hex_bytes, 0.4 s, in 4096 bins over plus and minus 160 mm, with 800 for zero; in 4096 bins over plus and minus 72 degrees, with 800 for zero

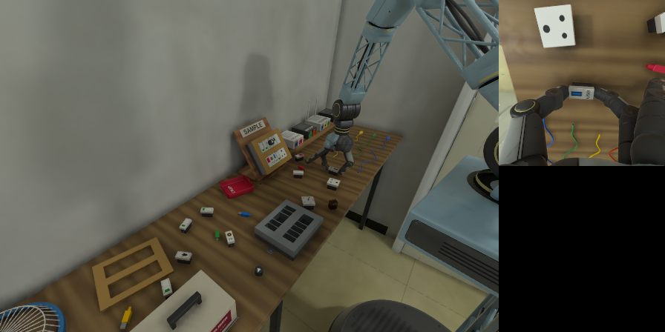R 380 596 934, 0 100 0, -78 0 62, 41, tips 0 -34 176, 30 118 163, 0 30 177, -30 118 163. Camera 1431, -1 53 85, 100 2 0

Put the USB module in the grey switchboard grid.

8657EA6328018017AED568008177FE800796856800800800800795857
